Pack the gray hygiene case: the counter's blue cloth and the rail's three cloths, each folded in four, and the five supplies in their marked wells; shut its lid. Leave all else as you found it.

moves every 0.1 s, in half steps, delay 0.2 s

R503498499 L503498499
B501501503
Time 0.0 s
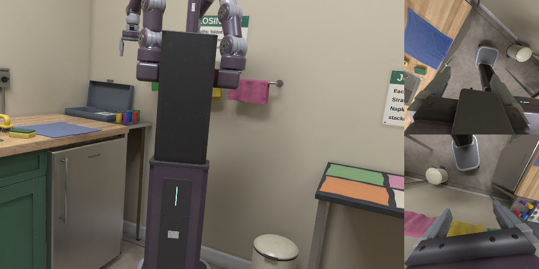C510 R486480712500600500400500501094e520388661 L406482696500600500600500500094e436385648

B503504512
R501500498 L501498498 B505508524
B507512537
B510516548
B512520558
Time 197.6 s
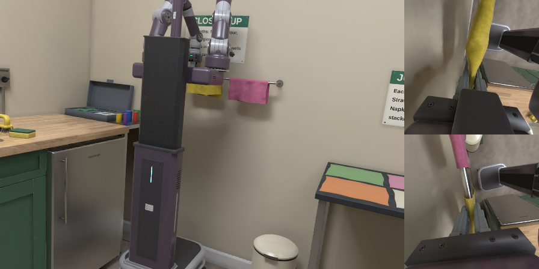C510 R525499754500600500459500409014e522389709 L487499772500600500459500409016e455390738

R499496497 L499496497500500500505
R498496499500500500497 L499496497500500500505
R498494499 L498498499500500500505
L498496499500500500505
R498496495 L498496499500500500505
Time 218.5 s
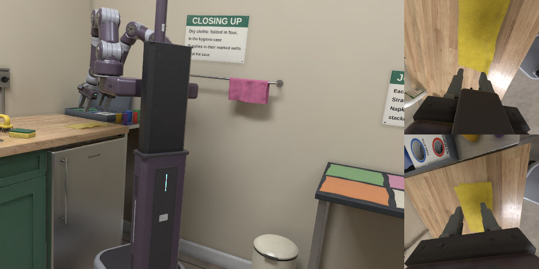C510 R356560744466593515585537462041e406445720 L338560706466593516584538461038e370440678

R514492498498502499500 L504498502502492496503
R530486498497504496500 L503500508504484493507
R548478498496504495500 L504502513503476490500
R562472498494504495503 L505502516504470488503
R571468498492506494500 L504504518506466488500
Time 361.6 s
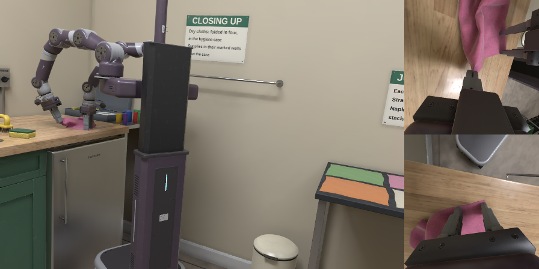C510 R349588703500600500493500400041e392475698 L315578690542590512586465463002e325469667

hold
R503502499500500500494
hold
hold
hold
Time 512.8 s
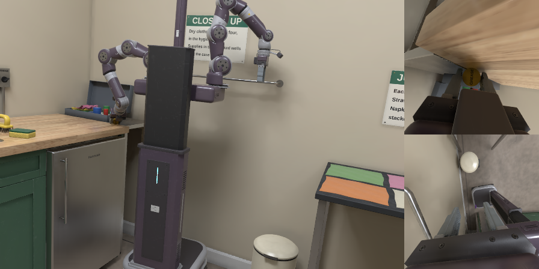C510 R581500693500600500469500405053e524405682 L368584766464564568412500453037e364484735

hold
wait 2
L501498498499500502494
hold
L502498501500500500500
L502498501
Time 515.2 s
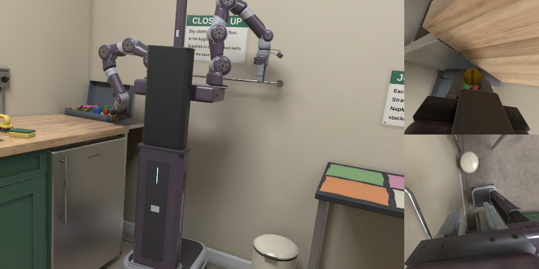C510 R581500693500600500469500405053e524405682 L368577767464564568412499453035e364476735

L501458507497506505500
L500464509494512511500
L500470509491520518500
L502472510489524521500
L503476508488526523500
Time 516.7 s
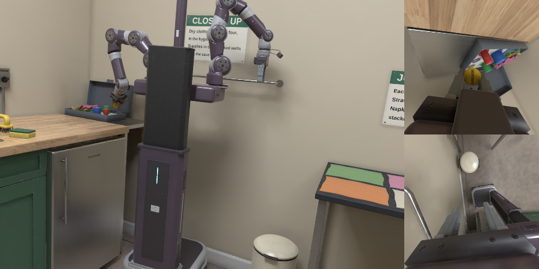C510 R581500693500600500469500405053e524405682 L367559774470566569416448514035e372453740

L502490514487528525500
L502490514489528526500
L502492514490528524500
L502494514490528524500
L501494516490528524500
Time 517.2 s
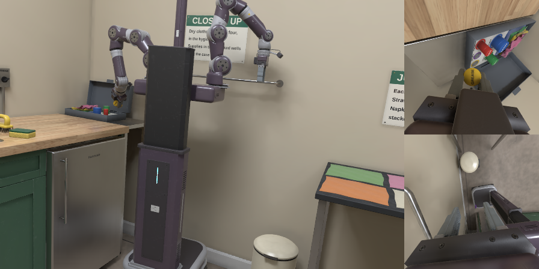C510 R581500693500600500469500405053e524405682 L368557778473568569436434539035e375450742

L502494517490528524500
L502494517490528524500
L502496517490528524500
L501496516491526522500
L502496510494516515500
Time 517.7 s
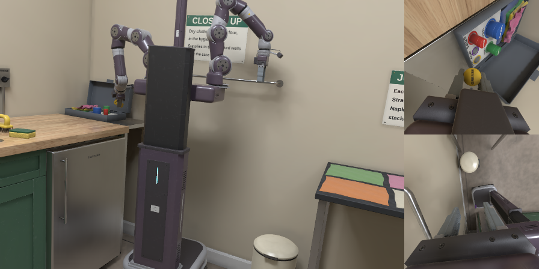C510 R581500693500600500469500405053e524405682 L368556782475569568464428559035e378448745

L501498503497506505500
hold
L501498498
hold
hold
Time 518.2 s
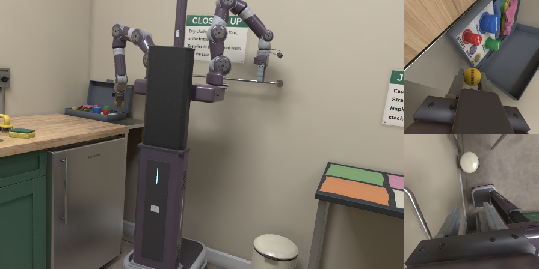C510 R581500693500600500469500405053e524405682 L367556784476569568473428564035e379447746

L501498507497512510500
L500498513492524520500
L501498516490530524500
L501498516492530525500
L500498518492528525500
L500500518490528524500
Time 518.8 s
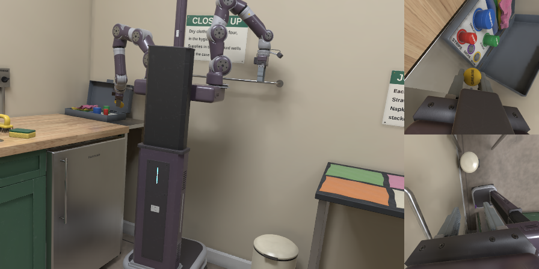C510 R581500693500600500469500405053e524405682 L367556787478570568493429570035e380446747

L498498517491528522500
L498498517492530523500
L498498517492530525500
L500500518492528525500
L499500520492528523500
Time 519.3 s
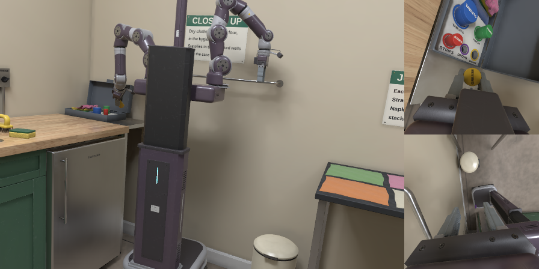C510 R581500693500600500469500405053e524405682 L366556791481571568527437573035e381446749

L498500521492530523500
L498498521492530523500
L498498521492530525500
L499500520492528525500
L496500521494528524500
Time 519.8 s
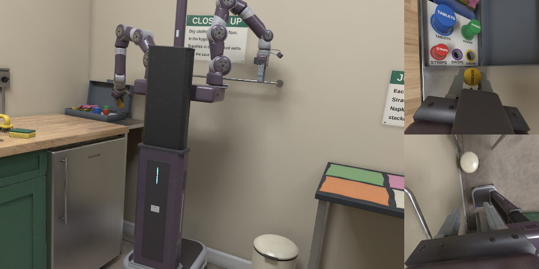C510 R581500693500600500469500405053e524405682 L366556797483572567558452566035e383446752

L496500521494530524500
L495500522492530523500
L495502522492530523500
L495502522494530524500
L494502524494530524500
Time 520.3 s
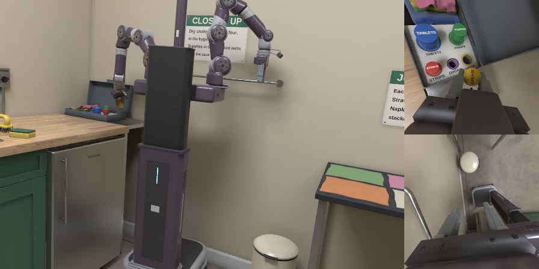C510 R581500693500600500469500405053e524405682 L364557803485573566582472549035e384447755

L494502524494528524500
L494502524494528524500
L493504526495528522500
L491508527496522516500
L490512528497514510500
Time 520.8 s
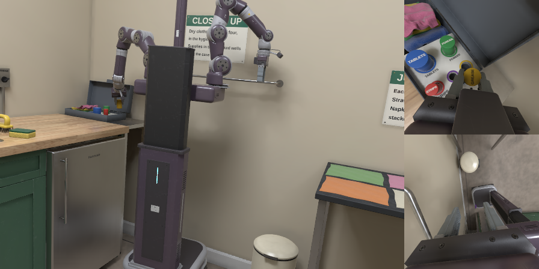C510 R581500693500600500469500405053e524405682 L362558809487574566596493526035e385450757

L487520529
L486524531
L487524525
L491518518
L495508509
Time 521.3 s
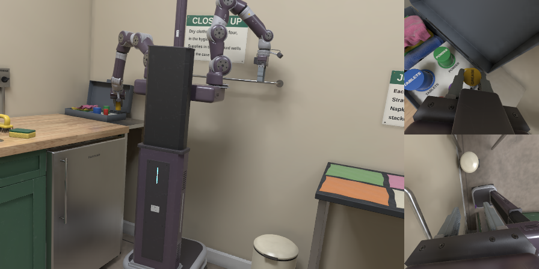C510 R581500693500600500469500405053e524405682 L359563818489575565598500518035e384457762

hold
hold
hold
hold
L501502498
L502504496
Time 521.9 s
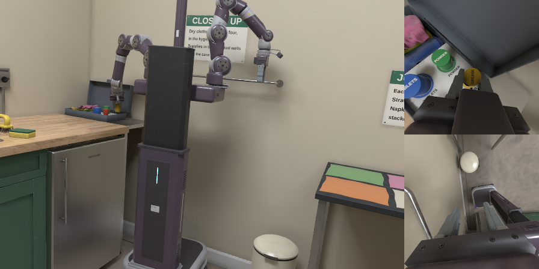C510 R581500693500600500469500405053e524405682 L358565819488575566598500518035e383458762

L502508496
L504512497
L503514499
L501514498
L501514498
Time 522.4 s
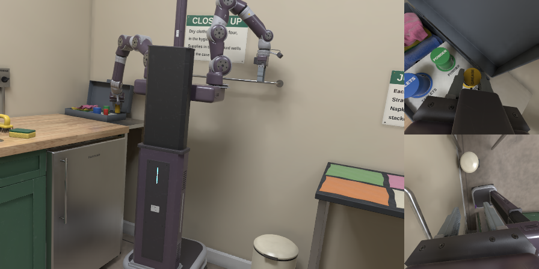C510 R581500693500600500469500405053e524405682 L358568819488575566598500518035e383461763

L501514498
L503510499
L501506498
L501502498
hold
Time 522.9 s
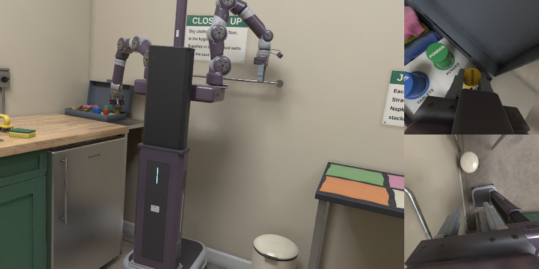C510 R581500693500600500469500405053e524405682 L358572819488575566598500518035e382464764

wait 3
L504498497
hold
hold
L501496498
hold
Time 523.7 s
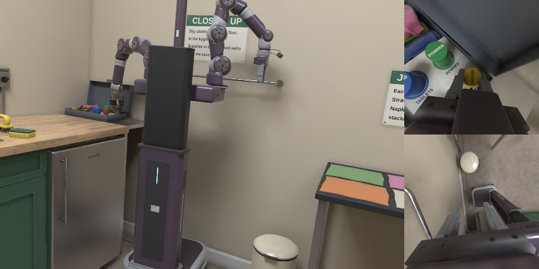C510 R581500693500600500469500405053e524405682 L358572819488575566598500518035e382465764

hold
L503500499
L503504499
L501508498
L501508498
L501508498
L503504499
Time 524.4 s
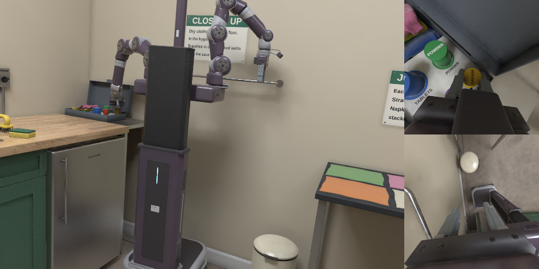C510 R581500693500600500469500405053e524405682 L358574819488575566598500518035e382466764

hold
L501498498
hold
hold
L503498499499500502510
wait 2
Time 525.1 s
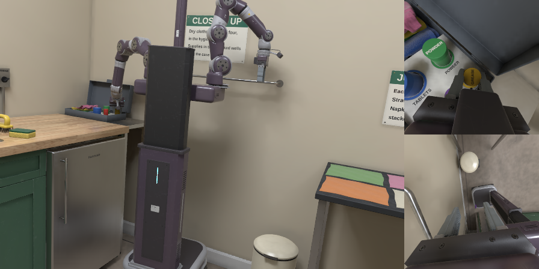C510 R581500693500600500469500405053e524405682 L358575819488575566598500518035e382467764

hold
L501498498
hold
hold
hold
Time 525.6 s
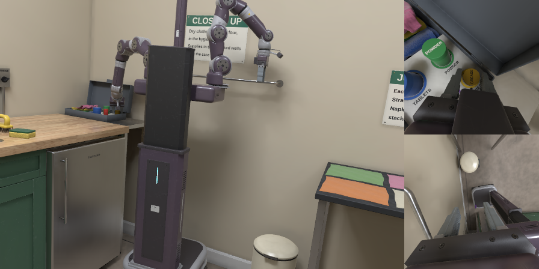C510 R581500693500600500469500405053e524405682 L358575819488575565598500518045e382467764

L502488496
L504476493
L504464488
L507458483500500500503
L508456480
L510456476
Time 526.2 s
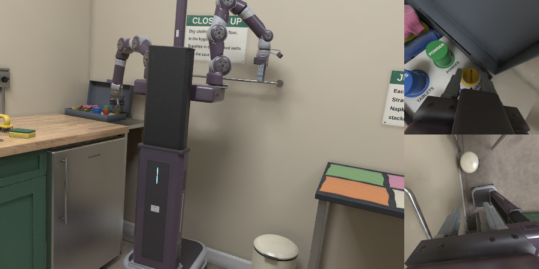C510 R581500693500600500469500405053e524405682 L358570817488575565598500518045e383461762

L512460472498500499500
L516466470495500497500
L518470466490500497500
L518472465486502497503
L520474461484502496500
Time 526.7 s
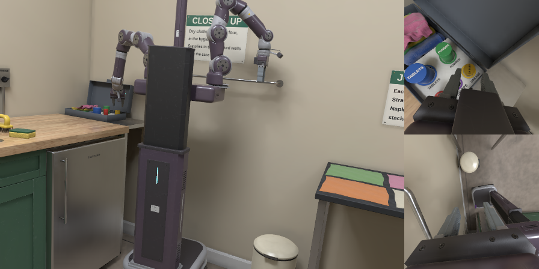C510 R581500693500600500469500405053e524405682 L361560811488576563598500518048e385449758

L523478460484500496500
L520484465486500497500
L516490474489500499500
L510496485
hold
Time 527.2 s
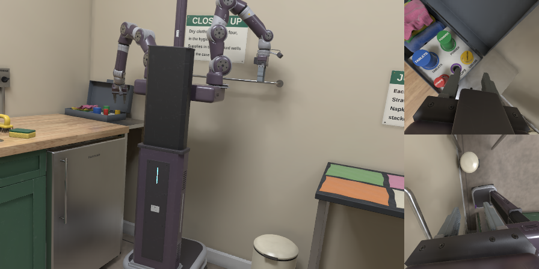C510 R581500693500600500469500405053e524405682 L366555801490584553598500518051e389441754

hold
hold
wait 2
L500498500 B500499500
L496498503 B500498500
L494498503 B499496500
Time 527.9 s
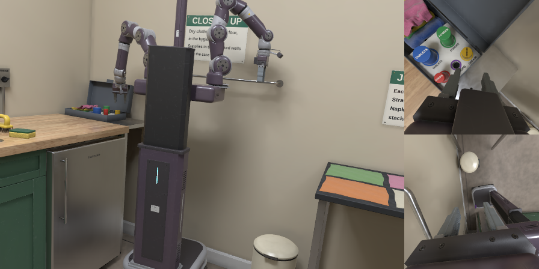C510 R581500693500600500469500405053e524405682 L367554800490585552598500518051e389440754

L491498504 B499494500
L488496505 B499492500
L486496506500500500500 B499491500
L483498507 B499489500
L479498510 B498488500
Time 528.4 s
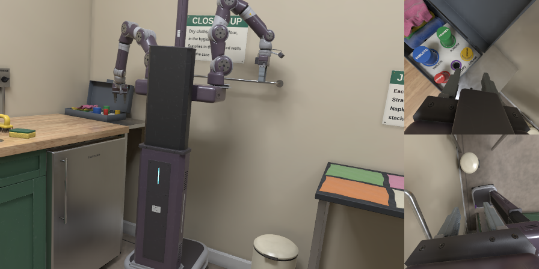C510 R584500692500600500469500405053e527405681 L366554800490585552598500518051e391441753

L479498510 B498487500
L476496512 B498486500
L474498511 B498485500
L473498513 B498484500
L473496513500500500500 B498484500
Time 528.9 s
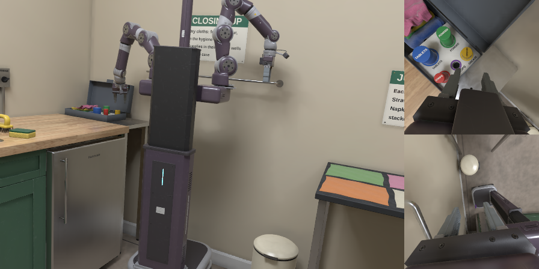C510 R590500689500600500469500405053e533405678 L366554800491585552598500518051e394443751

L473498513 B498483500
L470498514 B498483500
L470498514 B498483500
L470496514 B498483500
L470498514 B497483500
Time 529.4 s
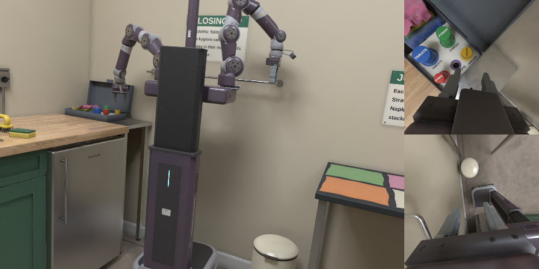C510 R598500685500600500469500405053e541405674 L366554800491585552598500518051e399446748

L473498513 B498484500
L476498512 B498485500
L476496512 B498486500
L477498510 B498487500
L480498508 B498488500
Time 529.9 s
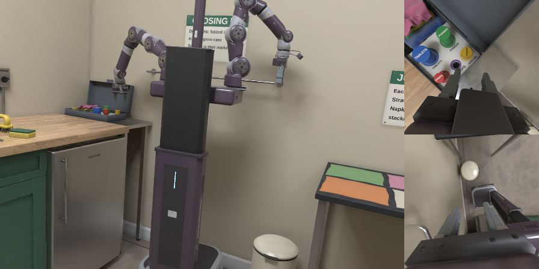C510 R605500682500600500469500405053e549405670 L367555800491585552598500518051e404449745

L479498510 B499489500
L485500508 B499490500
L486498506 B499492500
L491498504 B499494500
L492496503 B499496500
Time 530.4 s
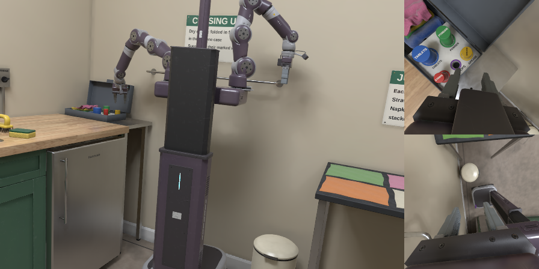C510 R611500679500600500469500405053e554405668 L367555800491585552598500518051e407452743

B500497500
hold
hold
hold
hold
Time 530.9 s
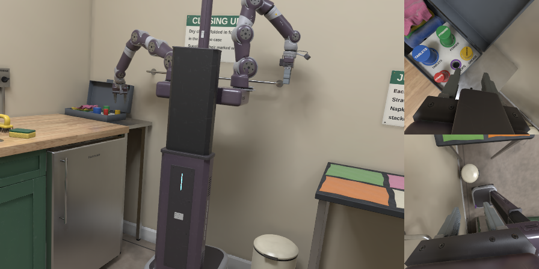C510 R612500678500600500469500405053e555405667 L366554800490585552598500518051e408453742

L504498500500498500500
L508500502503496499500
L514502503503492499500
L520506501503488499500
L524508501501484498500
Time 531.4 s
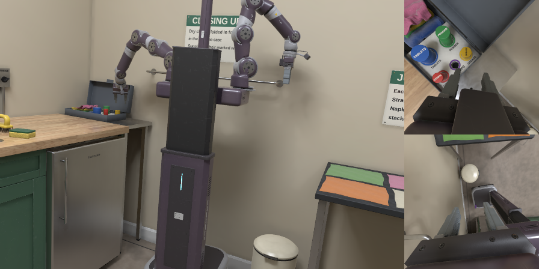C510 R612500678500600500469500405053e555405667 L368555801489584553598499521051e408453743

L530514495499480497500
L534518486495478497500
L541526474491476495500
L549530462488474494500
L556534448481472493500
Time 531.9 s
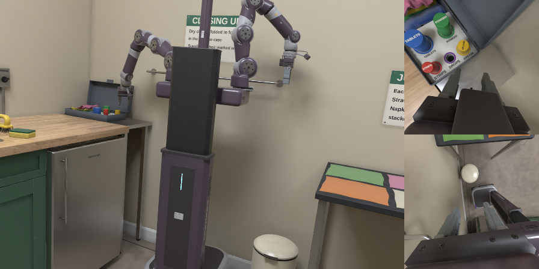C510 R612500679500600500469500405053e555405667 L375560799483586548592497538051e413451746

L569538432476470490500
L583540419472470485500
L596540406467470481500
L607536398464472479500
L619530393464474474500e531494514
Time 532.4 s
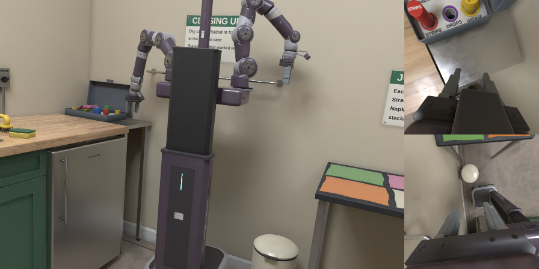C510 R612500679500600500469500405053e555405667 L394570781484596523579499561051e421450748

Re498502499 L628522393465476473500e532498508
L642514387466474466500e533496506
Re500498500 L639504397468476466500e532498503
L626496414474478468500
L617492428477480470500
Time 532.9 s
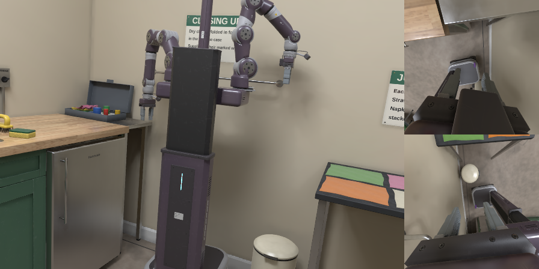C510 R612500679500600500469500405053e555405667 L427575754507600493564501577051e429450750

L604488439481480472500
L589486450485482477500
L574486462490484479500e513502498
L559488472493486483500
L542490479495490488500
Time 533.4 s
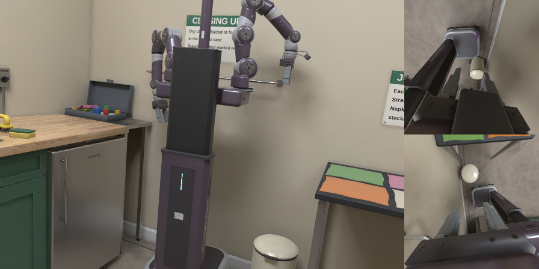C510 R612500678500600500469500405053e555405667 L453573740531593481551501586051e436450749

L526494489497494494500
L513496493498496495500
hold
hold
L500500500
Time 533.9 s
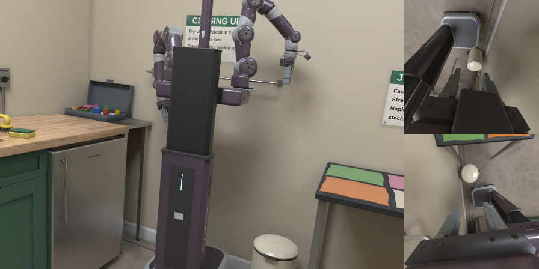C510 R612500678500600500469500405053e555405667 L459571737538591481546500589051e437450748

hold
L500500500
R501506498e498508499 L500506500e500506504
R501512498e498516499 L500512500e500512504
R500520500e498522499 L501518498e501520503
R500524500e500526500 L501524498e502524501
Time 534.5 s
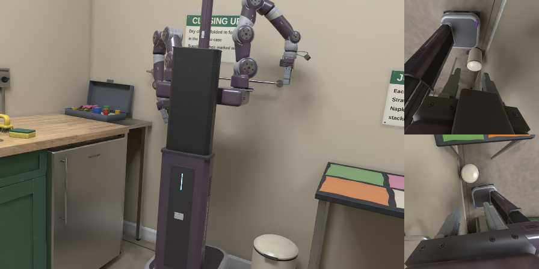C510 R612501678500600500469500405053e555406667 L459573737538591481546500589051e437452749

R500532500e500534500 L501532498e502532501
R501538498e500540500 L500538500e502540501
R501544498e500544500 L500544500e500544500
R501550498e502546501 L500550500e500550500
R500556500e506548501 L501554498e499556502
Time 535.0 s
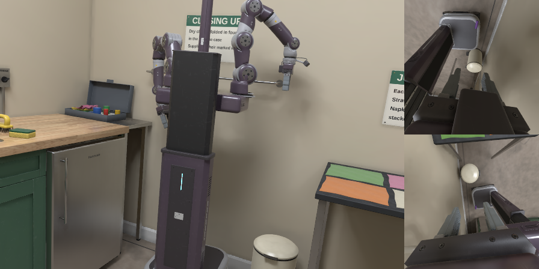C510 R612510678500600500469500405053e555415667 L459582737538591481546500589051e437461749

R500554500e504548500 L500554500e501554503
R500550500e502546501 L500550500e502550501
R501544498e498546499 L500544500e502544501
R501542498e498546499 L499540497e500542500
R501544498e500546500 L499544497e500546500
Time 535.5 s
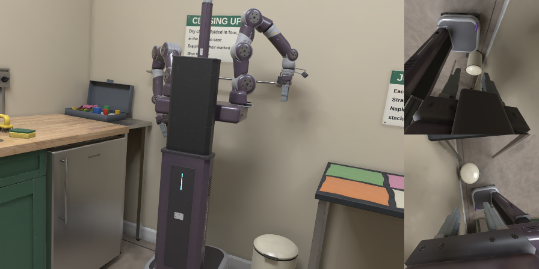C510 R612524679500600500469500405053e556428668 L459596737538591481546500589051e437475749

R500544500e498546499 L500544500e503544499
R500546500e500546500 L500546500e502546501
R500544500e498546499 L500544500e502544501
R501544498e500546500 L500544500e502544501
R501546498e500546500 L500544500e502546501
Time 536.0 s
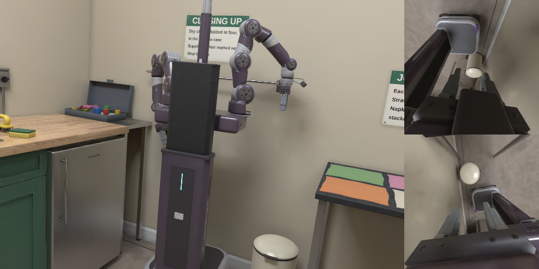C510 R612536679500600500469500405053e556440668 L459608737538591481546500589051e437487749

R501544498e500546500 L501544498e502544501
R500544500e500546500 L501544498e502546501
R500542500e498544499 L500542500e502544501
R498542499e498544499 L500542500e502542501
R501544498e500544500 L500544500e502544501
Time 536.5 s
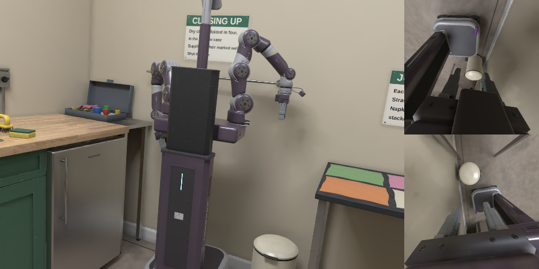C510 R612548679500600500469500405053e556452668 L459620737538591481546500589051e437498749

R501544498e500544500 L500544500e503544499
R501546498e502544501 L500544500e500546500
R500544500e500544500 L501542498e500544500
R500544500e500544500 L501544498e500544500
R500542500e498544499 L500542500e502542501
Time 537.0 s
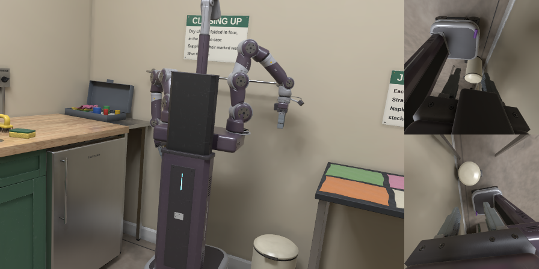C510 R612560678500600500469500405053e556463668 L459631737538591481546500589051e437510749

R501544498e500544500 L500542500e502544501
R501544498e500544500 L501544498e500544500
R501542498e498544499 L500542500e500542500
R500540500e498544499 L498540499e500542500
R500540500e498544499 L498540499e501542498
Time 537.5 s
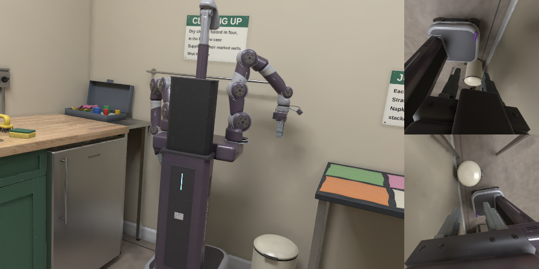C510 R612571678500600500469500405053e556475668 L459643737538591481546500589051e437521749

R500544500e500544500 L500544500e502544501
R501546498e502544501 L500546500e502546501
R500546500e502544501 L501544498e502546501
R500542500e500544500 L501542498e502542501
R500542500e500544500 L501542498e502542501
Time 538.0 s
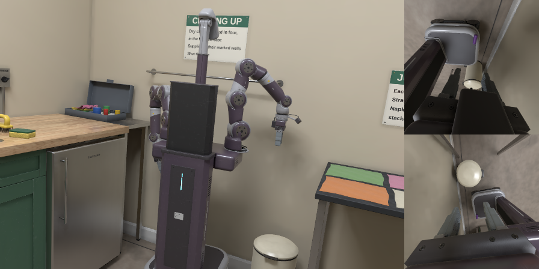C510 R612583678500600500469500405053e556486668 L459654737538591481546500589051e437533749

R501542498e498544499 L500542500e502542501
R501544498e500544500 L500542500e502544501
R501542498e498544499 L500542500e502542501
R500536500e496544500 L500538500e503538499
R500530500e492542498 L500530500e504530497
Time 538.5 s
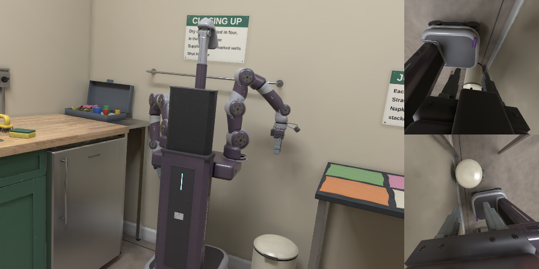C510 R612594678500600500469500405053e556498668 L459666737538591481546500589051e437544749

R500524500e496532500 L500522500e503524499
R501518498e498520499 L500516500e502518501
R501510498e500510500 L501510498
hold
hold
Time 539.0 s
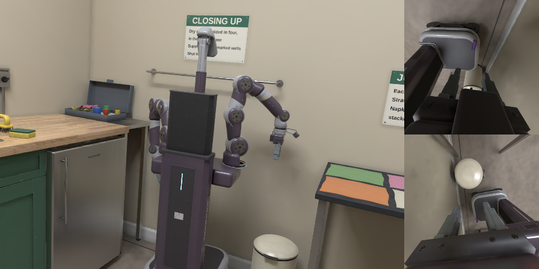C510 R612600678500600500469500405053e555505667 L459671737538591481546500589051e437550748

hold
R500504500 L500504500
R500512500e502512501 L500512500e502514501
R500522500e500524500 L500522500e502524501
R500532500e498536499 L500532500e502534501
R500542500e502540501 L500542500e502542501
